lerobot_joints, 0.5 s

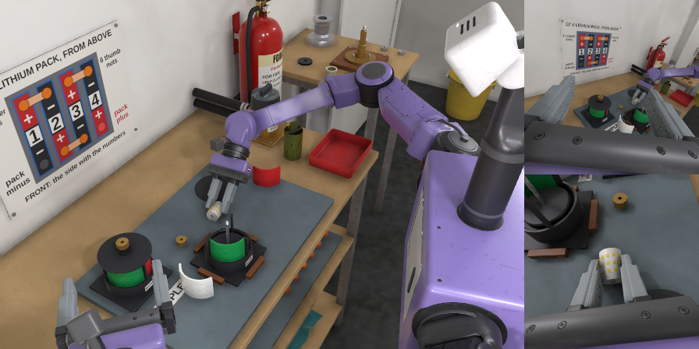R joints 103 57 62 89 133 60 -96, 566 -192 37, 11 76 -64, 99 -14 1, 27. L joints 139 90 65 105 -6 -58 140, 508 304 365, 52 -85 -7, -85 -52 0, 94. Torso joints 671. Base. Camera 234 631 849, 20 -75 -63, -97 -26 0
{"right_j1.pos": 103.4, "right_j2.pos": 57.4, "right_j3.pos": 61.6, "right_j4.pos": 88.5, "right_j5.pos": 133.5, "right_j6.pos": 60.5, "right_j7.pos": -96.1, "right_grip.pos": 29, "left_j1.pos": 138.6, "left_j2.pos": 90.4, "left_j3.pos": 65.1, "left_j4.pos": 104.8, "left_j5.pos": -5.6, "left_j6.pos": -58.1, "left_j7.pos": 140.1, "left_grip.pos": 100, "t1.pos": 670.7, "forward.pos": 0.0, "left.pos": 0.0, "turn_left.pos": 0.0}

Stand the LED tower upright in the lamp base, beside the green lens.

{"right_j1.pos": 107.0, "right_j2.pos": 57.4, "right_j3.pos": 60.7, "right_j4.pos": 88.9, "right_j5.pos": 132.8, "right_j6.pos": 62.8, "right_j7.pos": -88.1, "right_grip.pos": 19, "left_j1.pos": 138.6, "left_j2.pos": 90.4, "left_j3.pos": 65.1, "left_j4.pos": 104.8, "left_j5.pos": -5.6, "left_j6.pos": -58.1, "left_j7.pos": 140.1, "left_grip.pos": 100, "t1.pos": 670.7, "forward.pos": 0.0, "left.pos": 0.0, "turn_left.pos": 0.0}
